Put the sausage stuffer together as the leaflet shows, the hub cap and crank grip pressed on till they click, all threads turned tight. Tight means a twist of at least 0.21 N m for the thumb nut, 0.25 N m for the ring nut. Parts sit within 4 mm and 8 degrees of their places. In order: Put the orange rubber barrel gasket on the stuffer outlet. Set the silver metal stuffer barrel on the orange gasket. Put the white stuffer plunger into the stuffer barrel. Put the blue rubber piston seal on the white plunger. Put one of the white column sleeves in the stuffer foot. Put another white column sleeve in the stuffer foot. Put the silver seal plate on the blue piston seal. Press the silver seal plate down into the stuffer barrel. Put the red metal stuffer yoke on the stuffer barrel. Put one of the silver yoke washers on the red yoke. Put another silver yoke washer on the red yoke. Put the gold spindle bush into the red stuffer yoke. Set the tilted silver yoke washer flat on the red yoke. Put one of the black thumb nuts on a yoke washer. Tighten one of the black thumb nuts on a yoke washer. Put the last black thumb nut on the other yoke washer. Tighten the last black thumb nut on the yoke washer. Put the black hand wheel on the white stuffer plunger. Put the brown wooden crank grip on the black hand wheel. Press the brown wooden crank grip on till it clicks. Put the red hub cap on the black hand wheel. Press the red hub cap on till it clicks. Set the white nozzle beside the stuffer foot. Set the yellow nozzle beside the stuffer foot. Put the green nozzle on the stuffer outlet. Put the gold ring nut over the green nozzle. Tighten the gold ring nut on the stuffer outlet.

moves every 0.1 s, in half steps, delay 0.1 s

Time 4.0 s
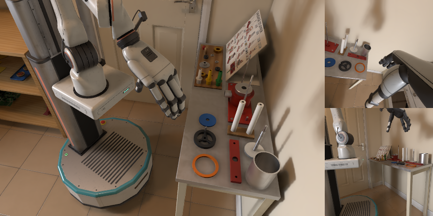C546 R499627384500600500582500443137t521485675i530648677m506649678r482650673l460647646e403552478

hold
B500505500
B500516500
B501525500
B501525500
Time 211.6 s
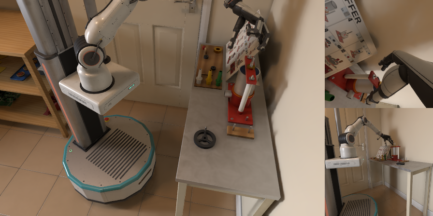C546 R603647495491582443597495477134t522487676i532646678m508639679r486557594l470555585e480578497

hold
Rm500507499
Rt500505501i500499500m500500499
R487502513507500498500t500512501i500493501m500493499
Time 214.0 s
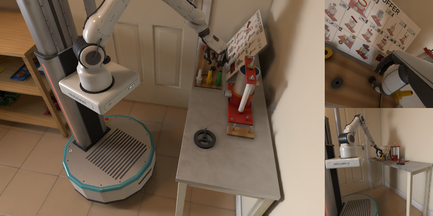C546 R579699537501600500594500465039t521537676i534597678m509597677r486557593l470556584e473574502

hold
R498502499
R498518499
R498532499
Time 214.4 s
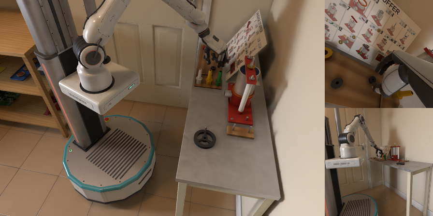C546 R580699537501600500594500465041t521535676i533597678m509598678r486557594l469556585e473574502

R498538499
R498530499
R497516500
hold
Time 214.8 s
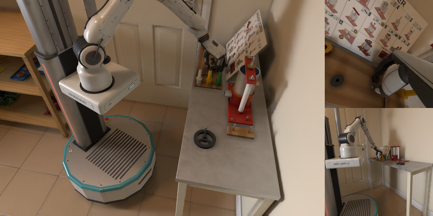C546 R580707537500600500594500465041t521535676i533597678m509598678r486557594l469556585e476578504

hold
R498498499t500504500i500497500m500496500
Rt500505500i500496500m500495500
Rt500505500i500496500m500495500
Rt500504500i500496500m500495500
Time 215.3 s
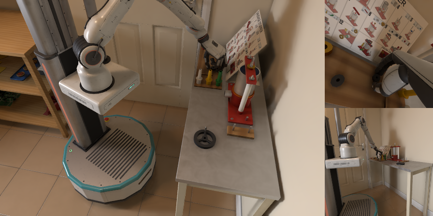C546 R580707537501600500594500465034t521539676i533594678m509594678r486557594l469556585e476578504

Rt500504500i500496500m500495500
Rt500504500i500496500m500495500
Rt500504500i500496500m500495500
Rt500499500i500501500m500495500
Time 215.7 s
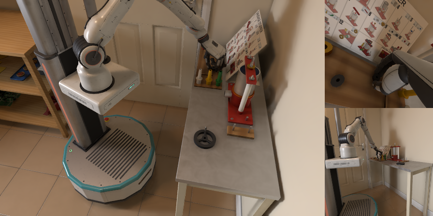C546 R580707537501600500594500465025t521543677i533590678m509588678r486557594l469556585e476578504

Ri500501500m500494500
Rt501506498i500497499m500498498r500500499l501500499
Rt501515497i499493499m500497498r500500496l501500496
Rt501513497m500498498
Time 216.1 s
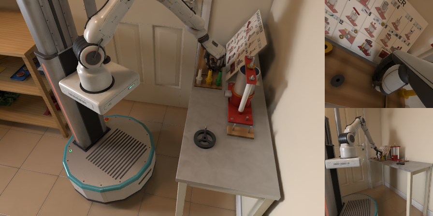C546 R580707537501600500594500465023t522543676i534589678m509585678r486557593l470556584e476578504

Rt500510498r500500496l501501496
Rt501511497i499493498m500495498r500500496l501501496
R498494499t501513497i499492498r500501496
R498484499m500494498r500501496l500501497
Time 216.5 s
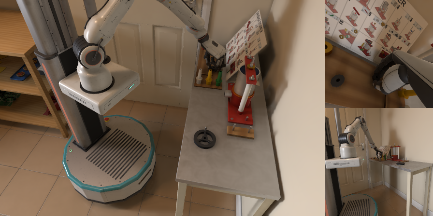C546 R580707537501600500594500465021t521545676i534589678m509585678r486557587l470557579e476578504

R498472499r500501496l500501497
R498468499t502514496i499492497r500501496l500501497
R498474499m499494497r500501496l500501497
R498486499l500501497
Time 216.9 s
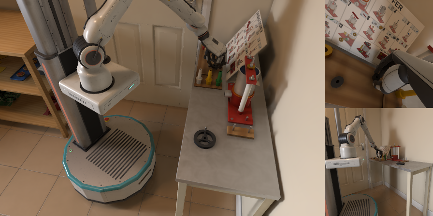C546 R579702537501600500594500465021t521545677i534589678m509585678r486558582l469558575e474575503

Rt502515496r499502498l500501498
Ri498491498
Rr499502499
R502490497t502516495r500502499
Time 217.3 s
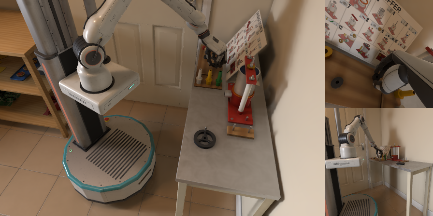C546 R580701537501600500594500465021t521545676i534589678m508585677r486560580l469559572e474575503

R519468489500498500500i499490497m500494497
R536446477502494501500
R546428467502490501500t502517495i499489497m500493497
R547418460502486501500
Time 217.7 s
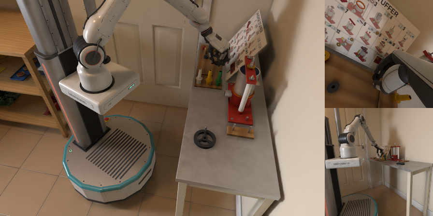C546 R585693534500600501595500468020t521546676i534589678m508584677r486561579l469559572e473573499

R543410455502486501500
R537410450503486500500t502517495i497487496m500496499
R529408447503486500500
R519410444502486501500
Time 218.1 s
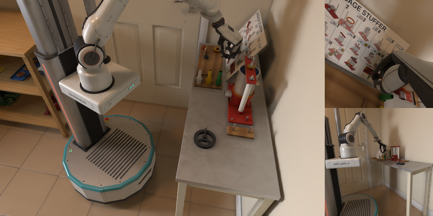C546 R594674524499600502598501479017t520547676i535590679m508580676r486561579l469559572e471569491

R513410441502488501500i497486495m500499500
R509410441503488500500
R505412435502488501500
R506416431500490500500
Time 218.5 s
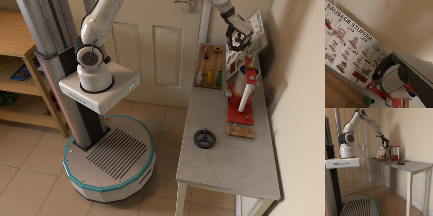C546 R597655512498600503599502488017t520547676i534590678m508580676r486561579l469559572e467564483

R508424425500494500500
R512440423t505517495
R522466423500498500500
R529498431
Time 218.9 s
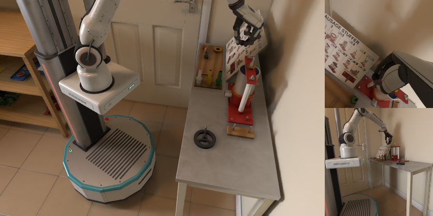C546 R600641496498600504600502492017t520547676i534590678m508580676r486561579l469559572e466564478

R531528445
R523538465
R512522484m501500500
R501502496
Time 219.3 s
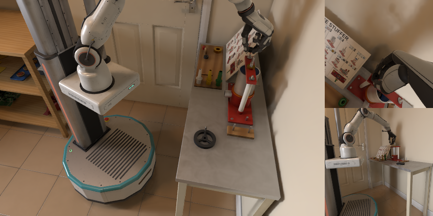C546 R607646485497600504600503493017t520548676i534590678m508580676r486561579l469559572e472567475

hold
hold
R494498498499500494500
R490498497497500490500
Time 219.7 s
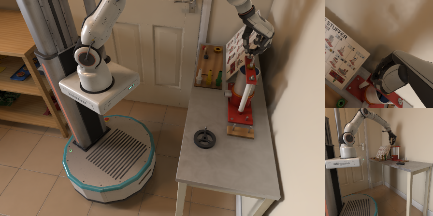C546 R607646485498600503600502493017t521548676i534591678m509580676r486561579l469559572e471566475

R490496497
R494496498500500497500
R498504499
R497510500i497485496m500501501
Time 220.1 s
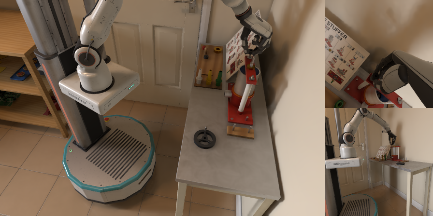C546 R606646485502600502600498493017t521548676i534591678m509580676r486561579l469559572e469565475

R497514500
R496512499i497483495
R496512499
hold
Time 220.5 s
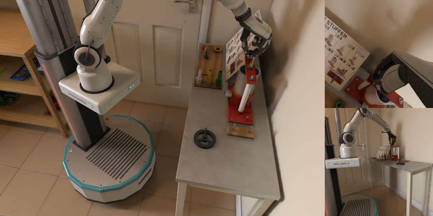C546 R606648485503600502600497493017t521548676i534591679m509580677r486561579l469559572e469565475

hold
R496496499
R496484499
R497484500
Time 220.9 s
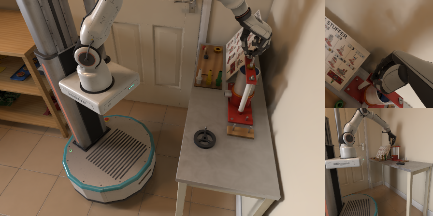C546 R606647485502600502600498493017t521548676i534591679m509580677r486561579l469559572e469565475

Rt505516496
hold
hold
R498500496
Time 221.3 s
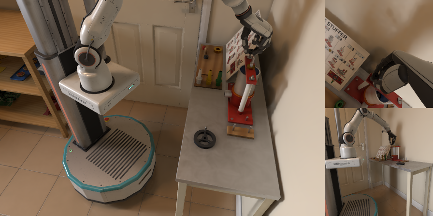C546 R606646485502600502600498493017t521548676i534591679m509580677r486561579l469559572e469565475

R499504494
hold
R498500499
R498502499
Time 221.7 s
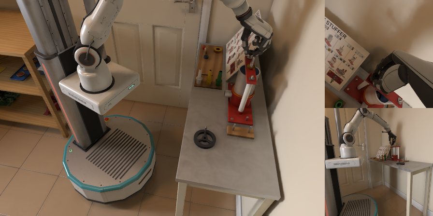C546 R606647484502600502600498493017t521548676i534591679m509580677r486561579l469559572e469565475

R498506499
R498504499
R498502499
R499502502
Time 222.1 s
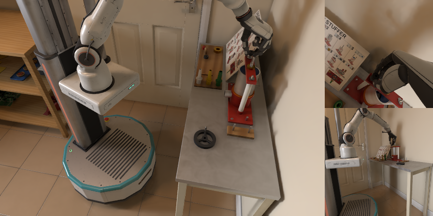C546 R606648484503600502600498493017t521548676i534591679m509580677r486561579l469559572e470565475

hold
R496502502m500502501
hold
R493502502
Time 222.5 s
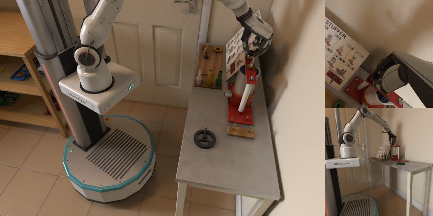C546 R607648484503600502600498493017t521548676i534591679m509581677r486561579l469559572e470565475

hold
R493504499
R495498496
R498496496
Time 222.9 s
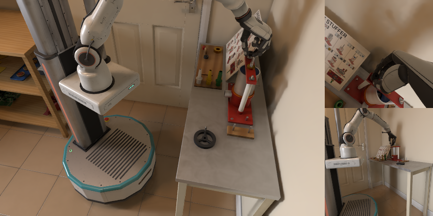C546 R606648484503600502600498493017t521548676i534591679m509581677r486561579l469559572e469565475

R498498496t504515495i498484495
R500498497
R500500500i497482494
R499504502
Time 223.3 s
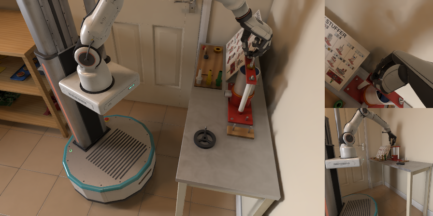C546 R606649484502600502600498493018t521548676i535591679m509582678r486561579l469559572e470565475

R496510502
hold
hold
hold
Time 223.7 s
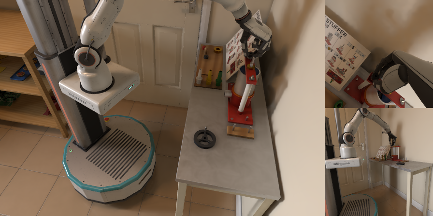C546 R606650484503600502600498493020t521546676i534591679m509582678r486561579l469559572e470566475

Rt503512497i498488497
Rt501504499i499496499
Rt500499500i500501500
Rt500499500i500501500m500502500
Rt500498500i500501500m500503500
Rt500498500i500502500m500503500
Rt500494500i500505499m500507500r500499502l500499502
Rt500493500i499507499m500511500
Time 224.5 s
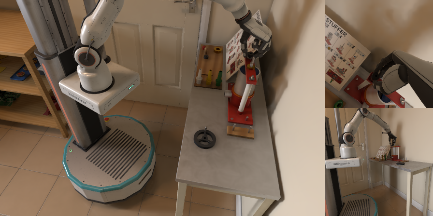C546 R606650484502600502600498493027t521543676i534594678m509587678r486561580l469559573e470566475

Ri499504500r500497508l501497507
Ri500499500r500498506l501499504
R497498500500504500500i500497500r500496506l501498507
R497496500499520502500r500498505l501499506
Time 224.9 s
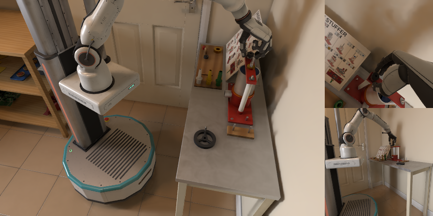C546 R606650484502600502600498491038t521537676i534597678m509596678r486557588l469556579e470566475

R498494503499536502500
R501494506499546502500r500500503
R501492506498552503500r500501502
R502492504496550502500r500501502l500500501
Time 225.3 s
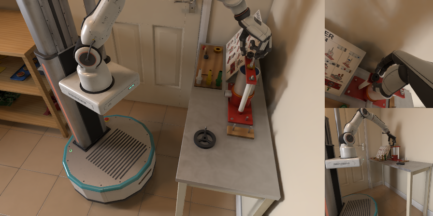C546 R606650485501600502592500460038t521537676i534596678m509596678r486556592l470556584e472567479

R500492503497544500500
R506494499497526500500
R512496497
R519498505l501500500
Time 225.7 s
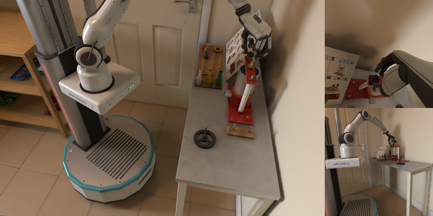C546 R608649485501600501581500442039t520536676i534596678m509596678r486557593l469556585e476571482

R527498511t501501500
R533498506t503504500
R535498494t503506499
R529498479t502508499
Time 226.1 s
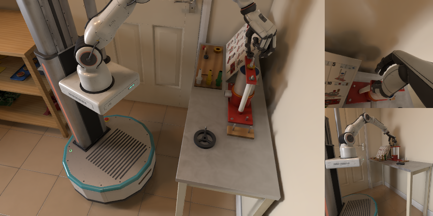C546 R615649487500600500582500442044t523531677i534596678m509596678r486557594l470556585e483577484

R520498468t500509499
R505498461t497509499
R492498458t494507499
R478498463t490503499
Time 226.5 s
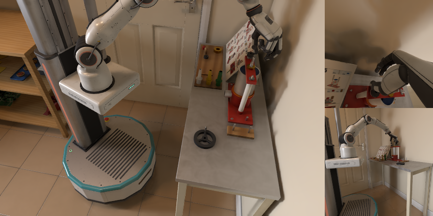C546 R618649480500600500581500442032t527543676i534596678m509596678r486557594l470556585e484578481

R467498474t491499500
R462498490t495496500
R461498505t497495501
R468496518t501495501
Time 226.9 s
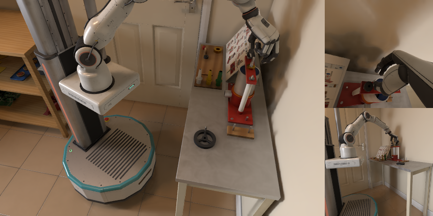C546 R611649477501600500582499442034t518541676i534596678m509596678r486557594l470556585e478572480

R478496528t503496501
R491498534t505496501
R503500535
R515500532t507498500
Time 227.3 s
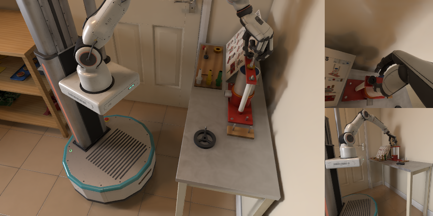C546 R608649484501600500582499442041t517534677i534596678m509596678r486557594l470556585e476571482

R527500524t507501500
R534498509t506504499
R535498494t504506499
R527498478t501506499
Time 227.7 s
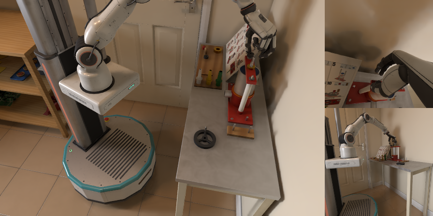C546 R615649487500600500582500442041t526533677i534596678m509596678r486557594l470556585e483577484

R519498469t499506499
R507496462t496505500
R493498461t494502500
R478498467t492500500
